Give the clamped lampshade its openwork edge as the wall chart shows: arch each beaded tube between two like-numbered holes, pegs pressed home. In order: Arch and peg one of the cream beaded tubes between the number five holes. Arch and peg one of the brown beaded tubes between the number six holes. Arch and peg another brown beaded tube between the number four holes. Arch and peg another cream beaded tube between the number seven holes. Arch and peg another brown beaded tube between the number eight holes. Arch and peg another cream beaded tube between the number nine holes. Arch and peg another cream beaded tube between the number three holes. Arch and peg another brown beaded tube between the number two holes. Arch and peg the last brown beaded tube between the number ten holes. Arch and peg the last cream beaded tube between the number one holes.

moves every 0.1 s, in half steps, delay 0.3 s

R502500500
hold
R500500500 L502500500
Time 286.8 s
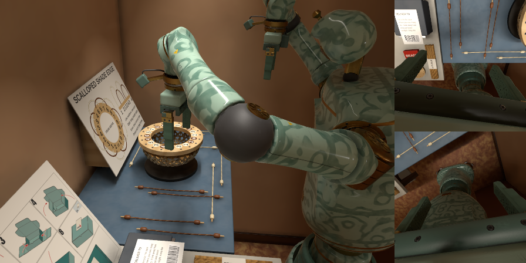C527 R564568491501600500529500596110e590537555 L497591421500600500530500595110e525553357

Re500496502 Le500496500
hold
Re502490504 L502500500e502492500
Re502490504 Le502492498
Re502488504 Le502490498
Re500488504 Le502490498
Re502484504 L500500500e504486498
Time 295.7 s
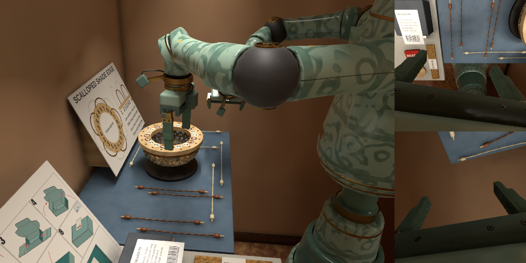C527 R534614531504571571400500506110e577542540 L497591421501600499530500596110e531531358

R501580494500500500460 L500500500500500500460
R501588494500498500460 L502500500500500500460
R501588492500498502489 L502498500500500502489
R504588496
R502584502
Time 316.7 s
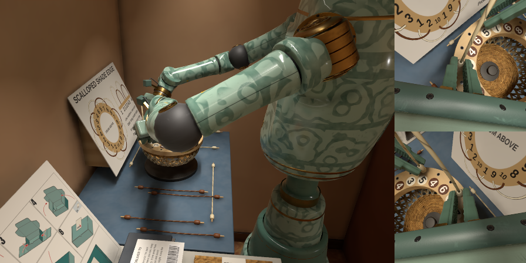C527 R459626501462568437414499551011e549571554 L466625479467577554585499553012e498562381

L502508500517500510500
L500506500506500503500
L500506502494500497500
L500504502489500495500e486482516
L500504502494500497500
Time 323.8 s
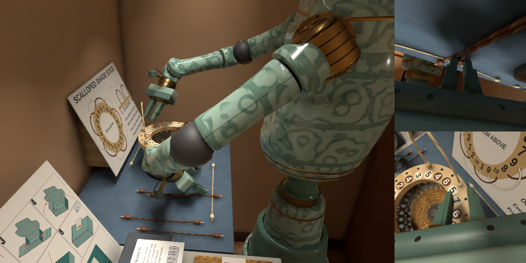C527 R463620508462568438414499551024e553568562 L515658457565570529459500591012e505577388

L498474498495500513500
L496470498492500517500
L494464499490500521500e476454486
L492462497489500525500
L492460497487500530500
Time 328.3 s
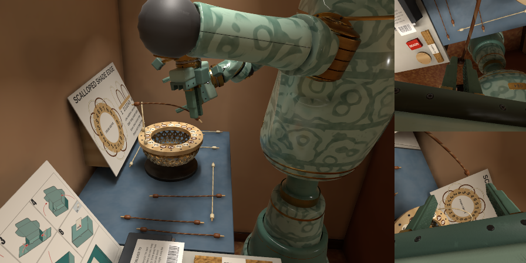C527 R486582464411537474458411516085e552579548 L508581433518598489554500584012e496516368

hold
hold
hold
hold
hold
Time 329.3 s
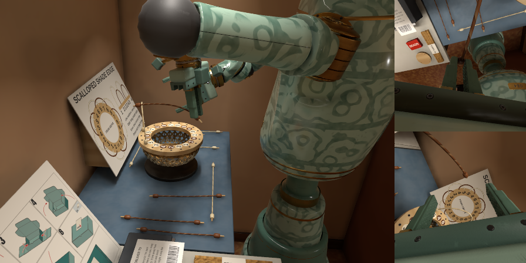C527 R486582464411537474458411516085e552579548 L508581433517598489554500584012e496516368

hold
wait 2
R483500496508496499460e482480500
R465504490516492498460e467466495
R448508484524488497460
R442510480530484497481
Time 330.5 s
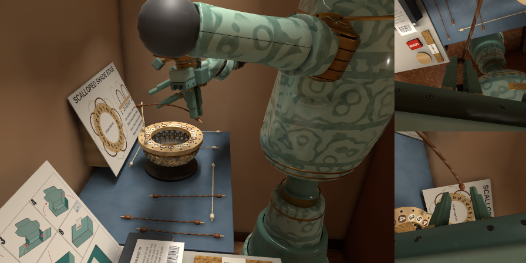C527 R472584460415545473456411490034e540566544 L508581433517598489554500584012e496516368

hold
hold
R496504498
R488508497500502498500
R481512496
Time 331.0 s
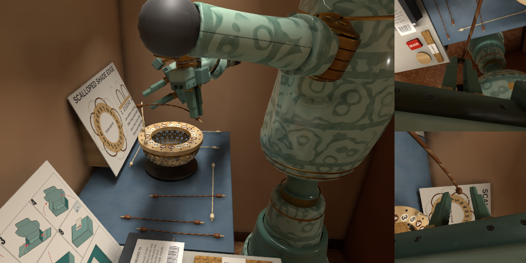C527 R470584460415546473456411487034e540565544 L508581433518598489554500584012e496516368

R477512496498502498500
R479512496498502498500
R486508498
R494504499
hold
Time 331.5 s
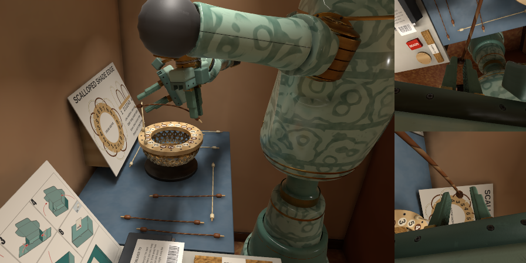C527 R465587459416547474454412488034e538565541 L508581433517598489554500584012e496516368

hold
R500500500500500500466
hold
hold
hold
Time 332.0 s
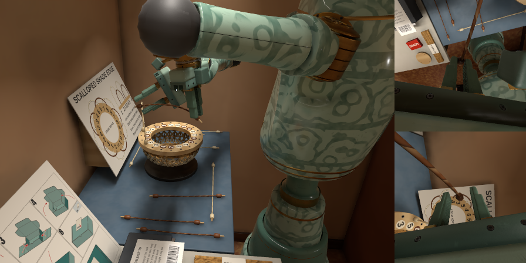C527 R464587459416547474454412488013e538565541 L508581433517598489554500584012e496516368

R502498504500502500500 L500500502
R503498514497504494500 L493498509499498506500
R505498526495508489500 L486496518499496512500
R507494544490512483500 L477494529498494518500
R508494555487514475500e508484535 L472494537499492524500
R509494561485516473500e508478539 L468494542499492528500
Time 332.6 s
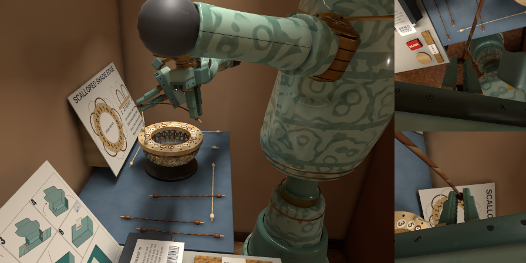C527 R464587461416549476452413490012e539565542 L507581434515598489553502585012e495515370

R511496563485516473500 L467496544499490528500
R511502561483516474500 L465502546501490528500
R508508559481518474500 L465506548503490530500
R508512557479518474500 L465510548505490530500
R510514557479516476500 L467514548505492530500
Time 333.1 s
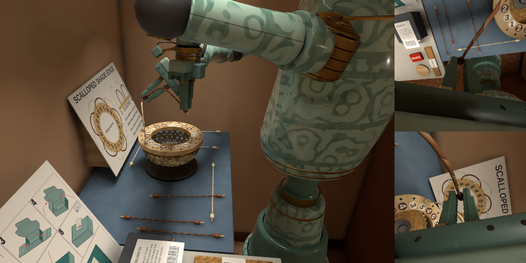C527 R467586476426564479434426510012e542561553 L499580445493599488544514589012e492510383

R510518555478516478500 L467518550507492527500e491516551
R508522555476518479500 L468522554509490527500e491522551
R508528553476518479500 L468526556511490527500e494522555
R508530551476516480500 L468530556513492527500e498520557
R507532549474516483500 L468534556513492527500e498528557
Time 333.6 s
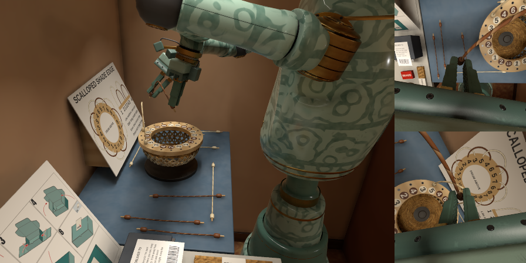C527 R469590492438575476423447535012e549561562 L489584459469594490531520593012e490512398

R507536549472518485500 L468536556513490527500
R505536550470518487500 L468536560515490527500
R507544548470516487500 L472542559517492524500
R505544546471516489500 L472546559519492524500
R503546544471518491500 L470548560518492522500
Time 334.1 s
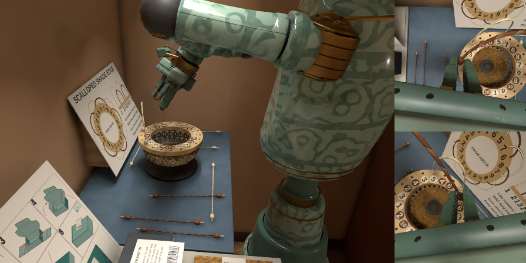C527 R471599505446577467424472558012e559564569 L480593474447585496518516597012e490519414

R498546534475516493500 L465552552516494518500
R495546525479512494500 L460558541514496515500
R489542507488508497500 L450562525509498511500
R485538494494504499500 L443564514
R487530487 L448554504502500502500
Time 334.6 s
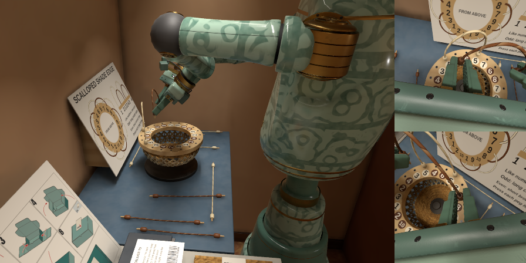C527 R471612516447572455432496573012e567570571 L472606490432573503508503600012e493534426

R489520489 L462540500
R495510494 L482520498
R500502498
L500500498
hold
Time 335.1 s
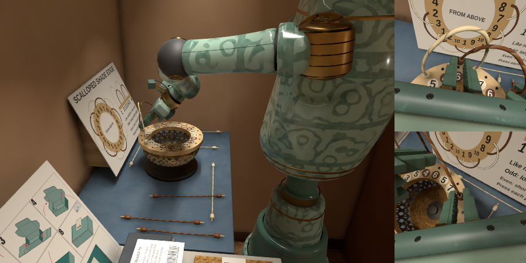C527 R468620515447571453434500575012e565573567 L459620493430571504506500600012e495544428

hold
hold
R497506494 L508504501502500504500
R495514490 L512508503503500506500
R495516492 L508510501502500504500
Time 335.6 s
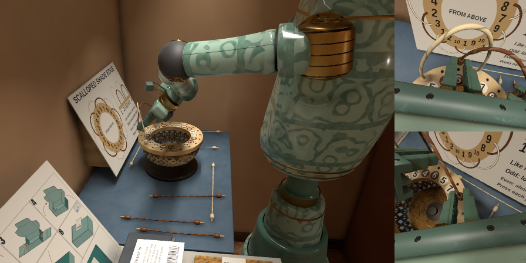C527 R468620515447571453434500575012e565573567 L459620493430571505507500600012e495544428

R498512496 L502512500
R500510500 L502512498
R502508500 L502508500
R502508500 L500508500
R500508500 L500508500e503500506
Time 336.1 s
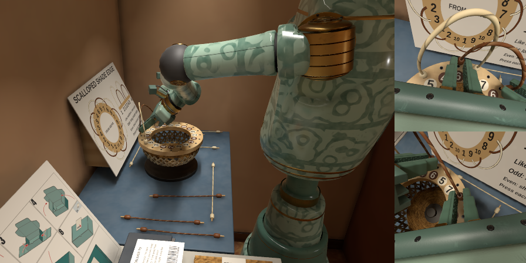C527 R467624514447571453434500575012e564575565 L461623493428569506507499600012e496547428

hold
hold
hold
R502506500502500498500 L500506498
R502510500 L500510498
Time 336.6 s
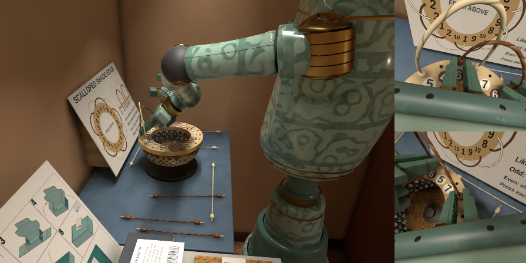C527 R467625514446570453434500575012e564576565 L461624493428569506507499600012e497547429

R502514500 L500514498
R502514500 L500514498
R502516500 L500516498
R502516500 L500518498
hold
hold
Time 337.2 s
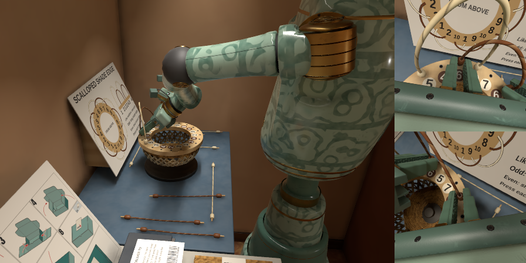C527 R467626514446570454434499575012e564576564 L460625493427568506507498600012e497548429

R502510500 L500512498
R502504500 L500510498
R502502500 L500508498
hold
hold
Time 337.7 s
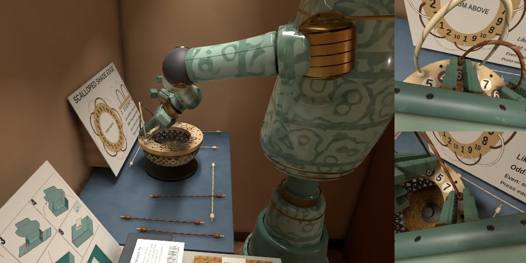C527 R467627514446571454434499575012e564576564 L460625493427568506507499600012e497548429

R502500500 L500506498501500490500
L500504500502500484500
L500504500501500492500
R502504500 L500506500501500508500
R502508500 L502508500502500518500
R502510500 L502508500502500520500e510534501
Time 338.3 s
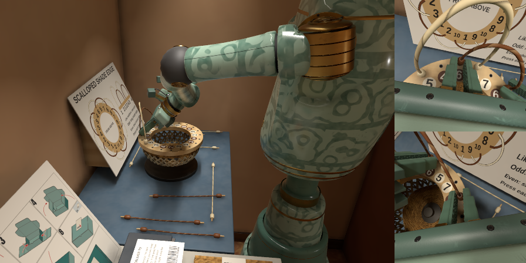C527 R467627514447571454434499575012e564576564 L460625493431572507507497600012e496547428

L500508498501500506500e503524494
L498508498499500490500e497506492
R502504500 L498508500498500486500
R502500500 L500510500
L500514500499500494500
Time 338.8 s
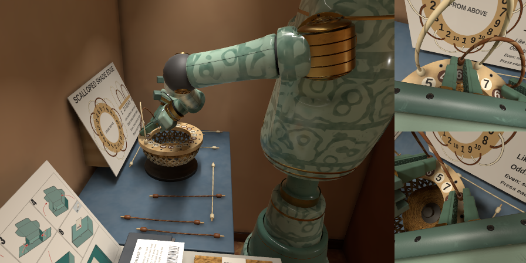C527 R467627514446570454434499575012e564577564 L461625493423564507507497600012e497551428

L500516498
hold
hold
L500512498
L500508498
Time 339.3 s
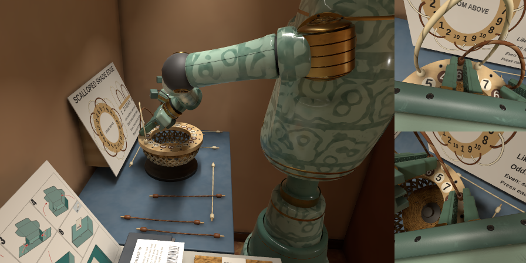C527 R467627514446571454434499575012e564576564 L460625493426567507507498600012e497551428

hold
hold
L500504498501500490500
L500504498500500482500
L500504498499500492500
L502506498499498508500
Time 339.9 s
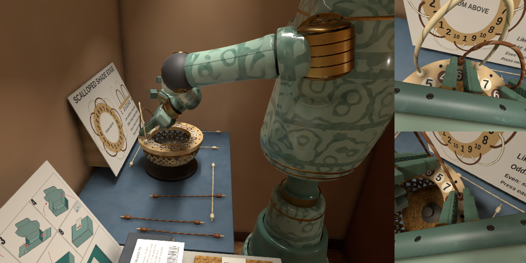C527 R467627514447571454434499575012e564576564 L460625493428569507507497600012e497550427

L502508498500498518500
L502508498502500520500
L502508498501500506500e506522495
L500508498499500490500e501514490
L500510498499500488500e499506490
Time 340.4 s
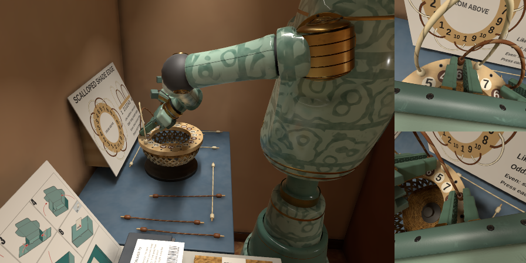C527 R467627514447571454434499575012e564576564 L461625493423563507507497600012e498552428

L500510498499500492500
L500514498
L500514498
hold
L500510498500500496500
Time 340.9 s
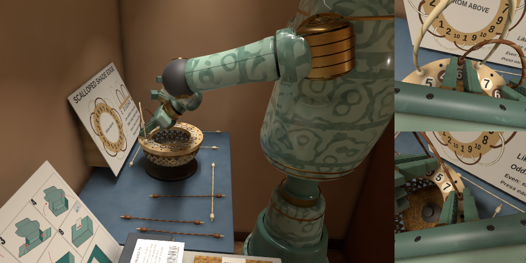C527 R467627514447571454434500575012e564576564 L461626493426567507507497600012e498554426

L500506498
L500500498
hold
hold
R502498500500500500510 L500500498500500500510
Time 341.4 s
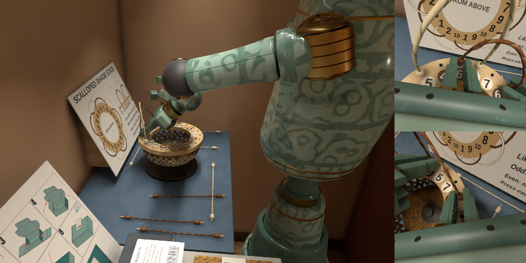C527 R467627514447571454434500575012e564576564 L461626493427568507507497600012e497554426

R502498500500500500508 L500500498500498500508
R504496502 L504496500
R511486509 L520482498500500498500
R520474516 L536464494500500496500
R524466520 L547446487501498490500e482462478
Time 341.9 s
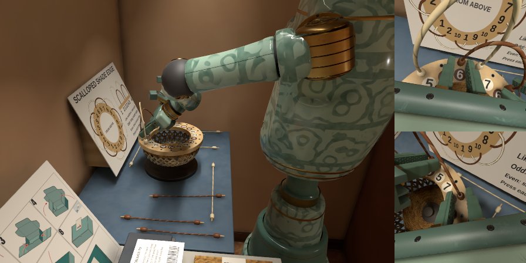C527 R467627514447571454434500575020e565576564 L461626493427568506506497600020e497554426

R524466520500500500504 L552434478502498480504
R515480512 L547432469501498470500
R506494501 L542442465500496464500
L540458463500496462500
L540478463500496462500
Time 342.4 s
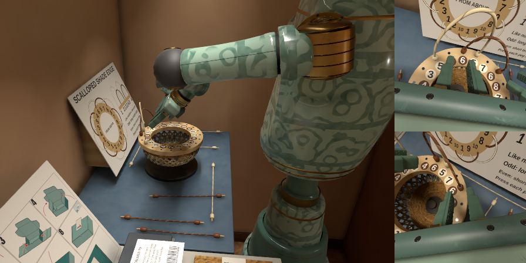C527 R472620519447571454435500576024e569573570 L472612489437578507506496600024e492544418

L540490463500496460500
L542496463500496460500
L542504463500496462500
L542510463502496460500
L542516463502496460500
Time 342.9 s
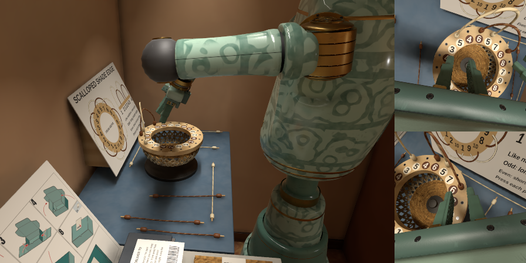C527 R472620518447571454434500575024e570573570 L483606479468595505501495600024e489539405

L542520463502496460500
L544522463500496460500
L542522463500496462500
L542526463500496462500
L542530463502496462500
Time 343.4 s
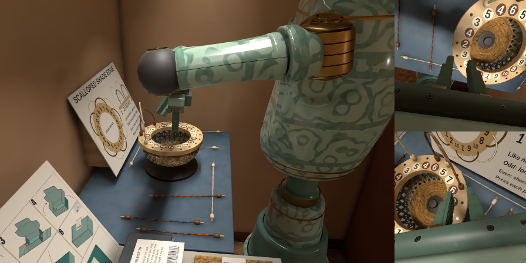C527 R472620518447571454434500575024e570573570 L494610469503600506495494600024e490542394

L542538463502498462500
L542544463500498462500
L540548463500496462500
L540554463500496464500
L539570466500498466500
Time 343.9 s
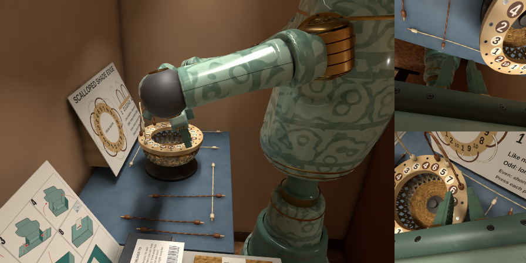C527 R472620518447571454434500575024e570573570 L505619459538592507491496600024e493551385

L535582468501498468500
L535592470501498470500
L534592476501498476500
L527580485500498486500
L519560494499498494500
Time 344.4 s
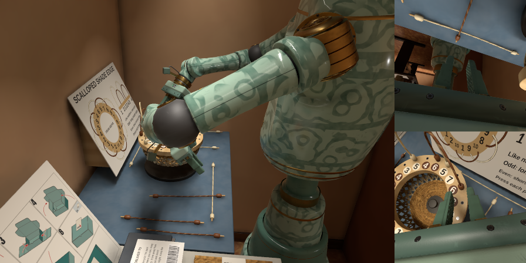C527 R472620518447571454434500575024e570573570 L515639450565576509488499599024e499566383

L510534497
L504512500
R500498500
hold
hold
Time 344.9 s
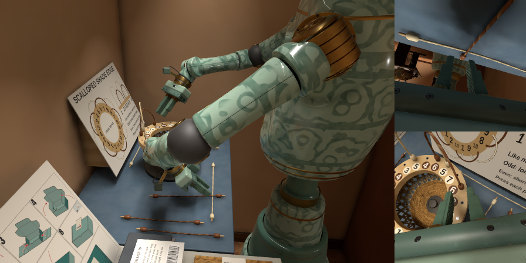C527 R472620518447571454434500575024e570573570 L519653449570570510486500599024e504574387

hold
L510504503500498500500
L521508506500494500500
L531512509500492500500
L536514512500490500500
L533516510500490500500
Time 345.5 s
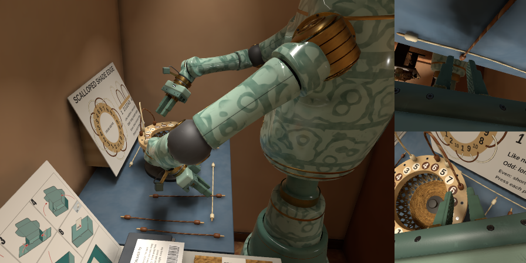C527 R472620518447571454434500575024e569573570 L521654449570571511484500599024e505575386

L527518507500492500500
L517514504
L508512503
hold
L500502500
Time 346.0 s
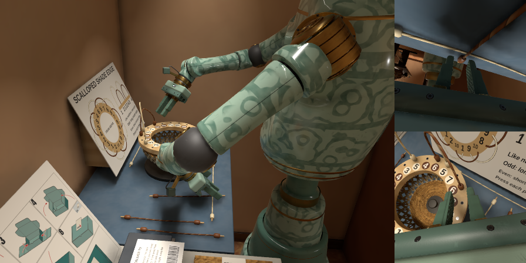C527 R472620518447571454434500575024e569573570 L529658452569571515478501597024e508578385

hold
L500500500500500500476
hold
hold
hold
L500494498500500502500
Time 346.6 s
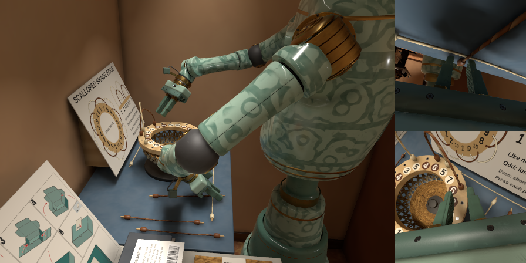C527 R472620518447571454434500575024e569573570 L529659452569570516478501597012e508579386

L500486498500500504500
L498478500499498508500
L496474500498500514500
L496470498496500519500
L494464499494500523500
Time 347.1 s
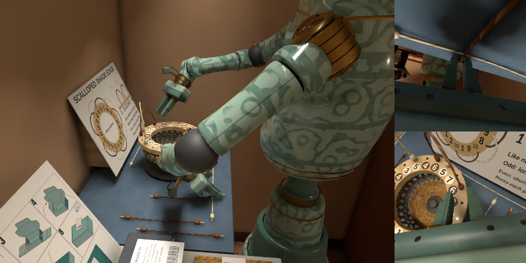C527 R472620518447571454434500575024e569573570 L529657452568572516477500597012e507577383

R503494494502498504500 L492462499493500529500
R506486481509496509500 L490460499492500533500
R509476469516494514500 L490456497492502533500
R511468455520494520500 L489454495493506531500
R513464448523492526500 L485448492495510529500
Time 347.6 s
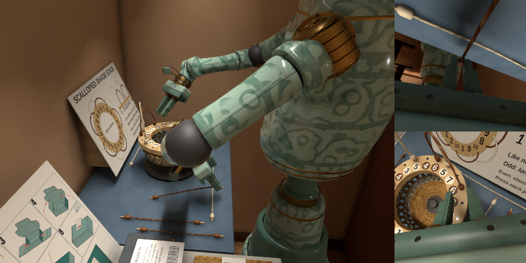C527 R472619517446571454434497575024e570573571 L527648451550586512477500597012e502568379

R514462446523490526500 L485442488494512523500
R512458446523490526500 L482434486496518517500
R512458446525492525500 L482428484497524512500
R513460448523492526500 L480424480499528506500
R514460446523492526500 L479420476498532502500
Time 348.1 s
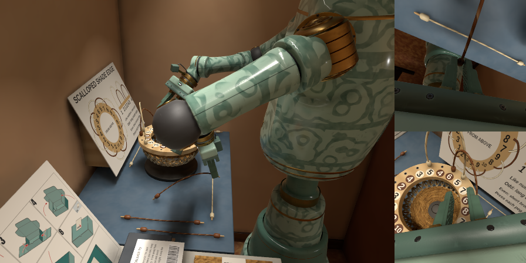C527 R476610505435567463431470566024e570576568 L523634449526596505485499599012e497557378

R514460446525492525500 L479416474498534500500
R514460446525492525500 L477414474498534500500
R514460446523490526500 L477416476498534498500
R512460446523490526500 L477416476498534498500
R512460446523492526500 L479418476500534498500
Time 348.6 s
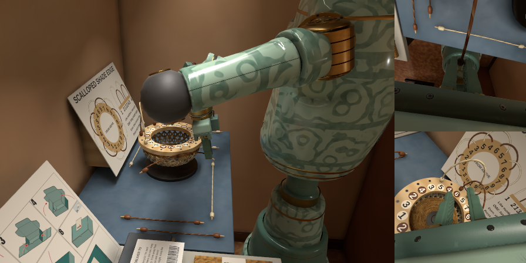C527 R479600490423557471437440550024e567581561 L517613443521598498512499599012e494541373

R514460446523492526500 L480420478500532500500
R516460444523492526500 L482428480498530500500
R514460446523492526500 L484440484498526498500
R513462450520492522540 L489452487500520498500
R512470460518494518540e477498474 L491462489500514498500
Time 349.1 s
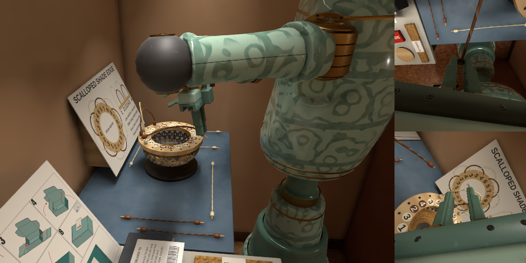C527 R483589476413543475451418529024e562585551 L511591436518598492541500591012e494527369

R509480473511496513540 L493476493500510500500
R503490488505498506521 L498488498
hold
R500500502
hold
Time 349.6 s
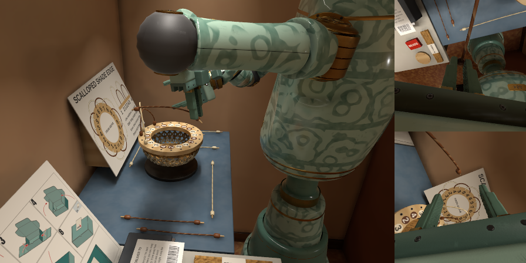C527 R485581465408532475465407513064e558586545 L508582433517598489554500584012e496521367

L500500500
hold
hold
hold
hold
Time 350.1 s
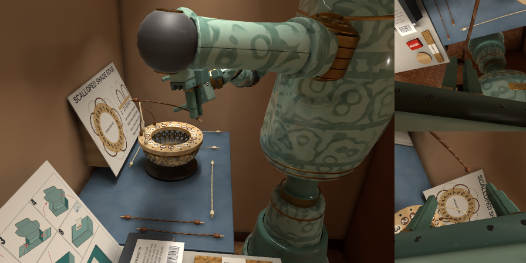C527 R485581465408532475464407513085e558586545 L508581433517598489554500584012e496521367

hold
hold
hold
hold
hold
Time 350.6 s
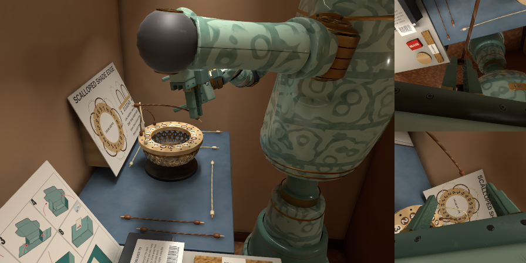C527 R485581465408532475464407513085e558586545 L508581433517598489554500584012e496521367

hold
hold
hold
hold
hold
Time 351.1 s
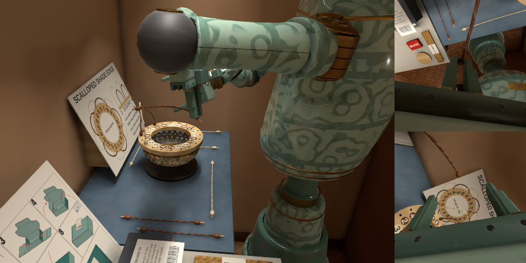C527 R485581465408532475464407513085e558586545 L508581433517598489554500584012e496521367

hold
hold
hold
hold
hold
